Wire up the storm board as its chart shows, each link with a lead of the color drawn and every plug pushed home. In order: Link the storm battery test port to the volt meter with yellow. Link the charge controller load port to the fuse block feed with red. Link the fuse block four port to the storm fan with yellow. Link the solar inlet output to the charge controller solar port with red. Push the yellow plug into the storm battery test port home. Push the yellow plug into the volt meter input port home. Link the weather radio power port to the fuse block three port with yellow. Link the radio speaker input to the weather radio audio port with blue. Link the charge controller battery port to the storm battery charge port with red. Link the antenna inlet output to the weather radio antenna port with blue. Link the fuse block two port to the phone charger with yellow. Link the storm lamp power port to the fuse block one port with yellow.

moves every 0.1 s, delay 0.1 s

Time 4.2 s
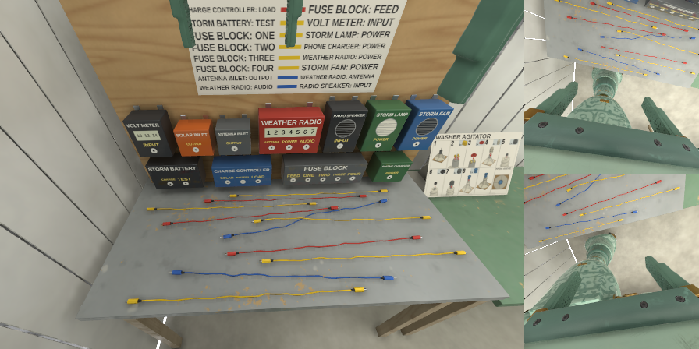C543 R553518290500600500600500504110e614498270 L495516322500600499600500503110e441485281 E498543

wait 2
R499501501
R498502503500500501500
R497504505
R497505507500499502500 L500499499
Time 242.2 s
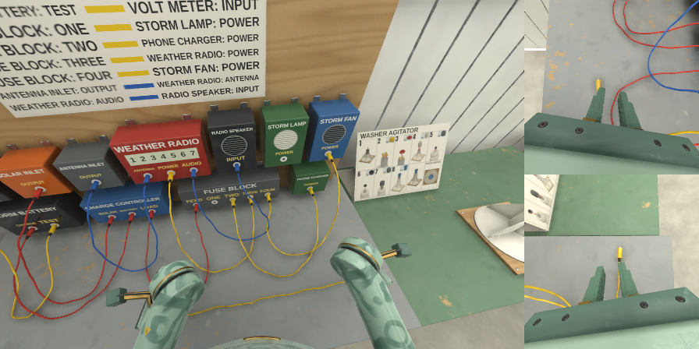C548 R578649298554582520534500406023e567618219 L431650275443582500501500600024e446614205 E500547

R524511499500512500500 L486511488500487500500e508498496
R517508500500509500500 L491508492500491500500e501500499
R510504500500506500500 L494504495500495500500e497500500
L496501498500498500500
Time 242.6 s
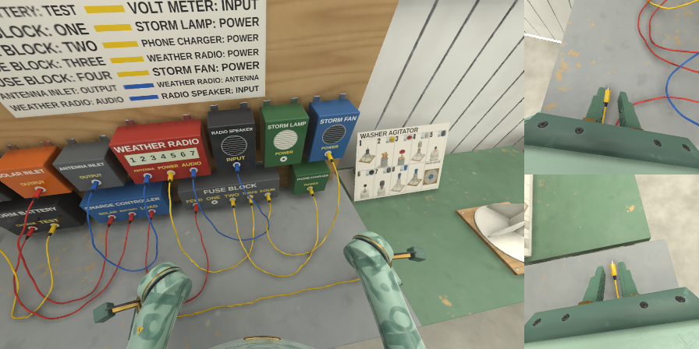C548 R588653298556582510518500402023e567618222 L425654270444582491484500599024e447614204 E500547

hold
R500500500
hold
hold
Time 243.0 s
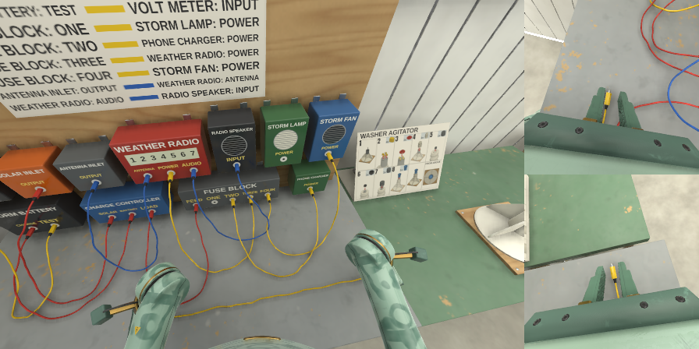C548 R588654298557582509517500401023e568618222 L425654270444582490483500598024e447614204 E500547

hold
R499500501
hold
L500500501
hold
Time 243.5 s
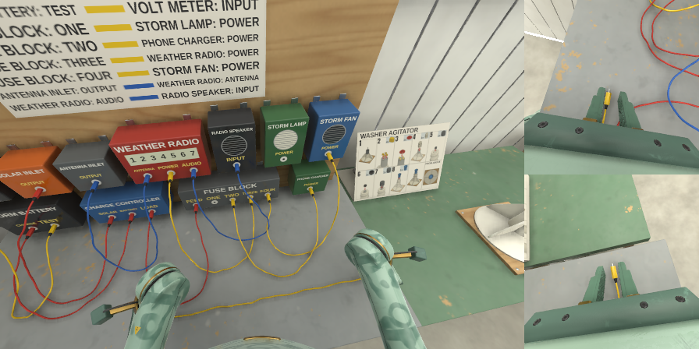C548 R588654298557582510517500401023e567618222 L425654270444582490483500599024e447614204 E500547

hold
R500505500 L500505499
R500512500 L501511499e500500499
R500520500 L501519499e501500499
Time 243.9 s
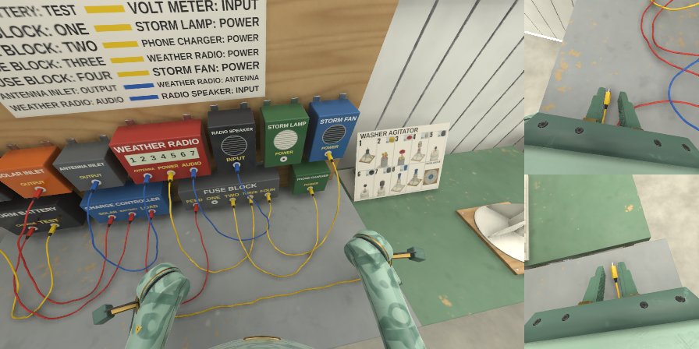C548 R588656298557582509517499401023e568618222 L425656270444582490483500599024e447614204 E500547

R500525500 L502524499
R500525500501500500500 L501523499
R499521500 L501520500
R499515499 L500515500
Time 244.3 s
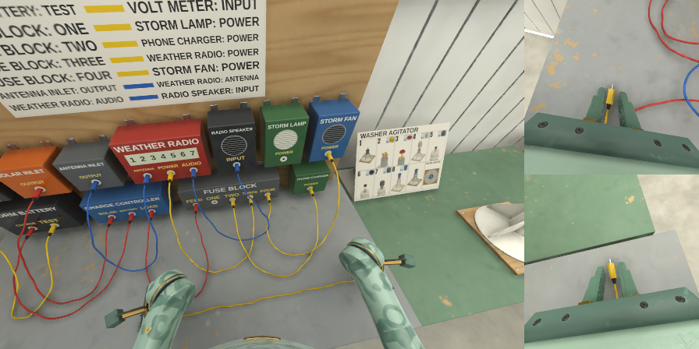C548 R588666298557582510517500401023e571618222 L426666270443582490483500598024e445614204 E500547

R500510500 L500510500
R500506500 L500506500
R500503500 L500504500
R500501500
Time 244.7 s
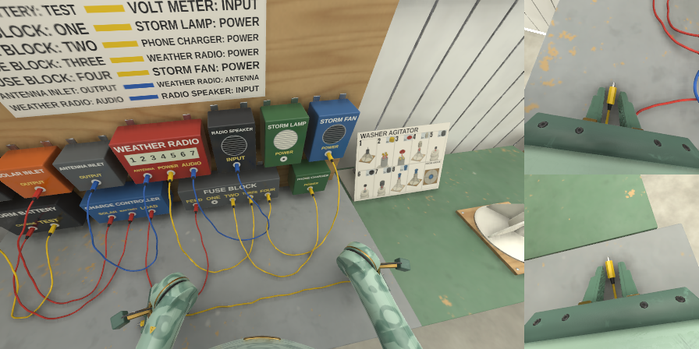C548 R588670298557582510517500401023e572618222 L425669270444582490483500598024e444614205 E500547

L500501500500499500500
hold
L500501499500500500500
R500501500500500500477 L500501499500500500476
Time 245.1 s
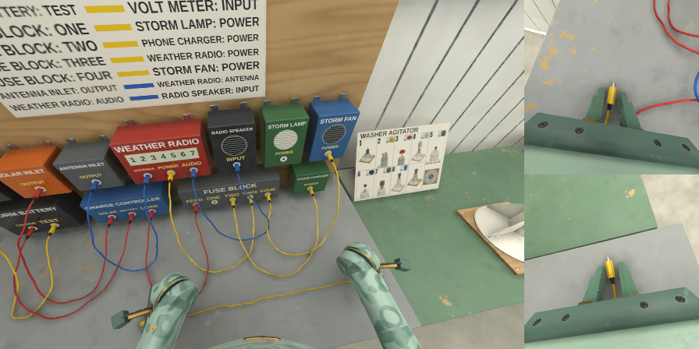C548 R588670298557582510517500401023e572618222 L425669270443582490482500598024e444614205 E500547

hold
hold
L500501500
R500500501
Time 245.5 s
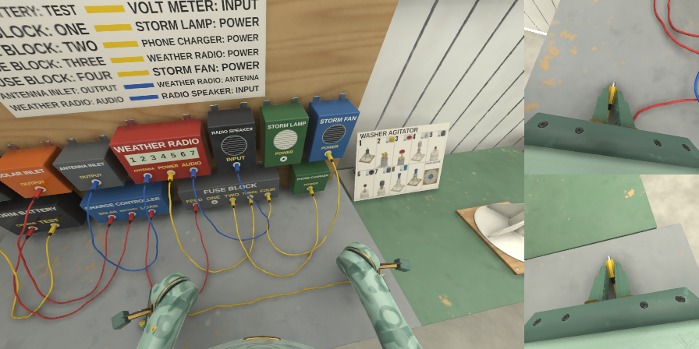C548 R588670298557582510517500401011e571618222 L426669270443582490482500598012e445614205 E500547

R500497501 L500498500
R499493501500499501500 L501495501
R496488500500498500500e501500498 L503489501500501500500e501499499
R493484500500496500500 L505485502500502500500
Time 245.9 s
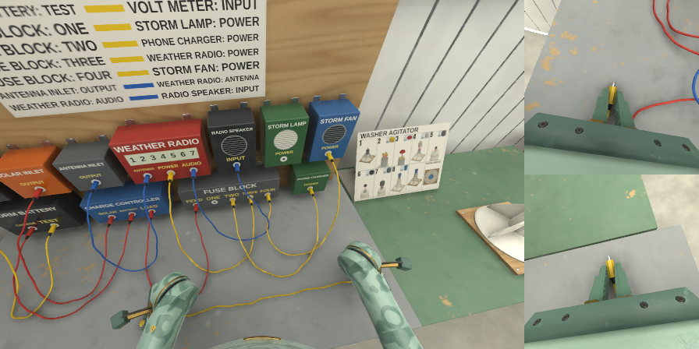C548 R587667298556582511518500402011e572618222 L426667270443582490482500598012e445614205 E500547

R489482502500493500500 L508484505500504500500
R486483505500489500500 L511484509500507500500
R484486507500486500500 L514486513500510500500
R482488508500483500500 L517488515500513500500
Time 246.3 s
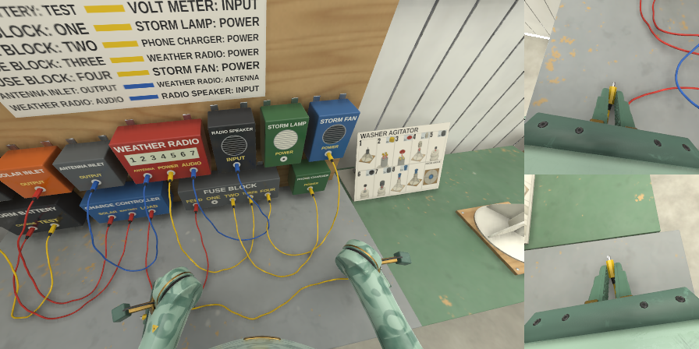C548 R582660300554582520533501406011e572617220 L431661274443582496492500600012e447614205 E500547

R480489508500482500500e515498500 L518489517500514500500
R480489508500481500500e516497502 L518490518500515500500
R480490509500481500500e515497503 L518491518500515500500
R480490509500482500500e514497504 L518491517500515500500
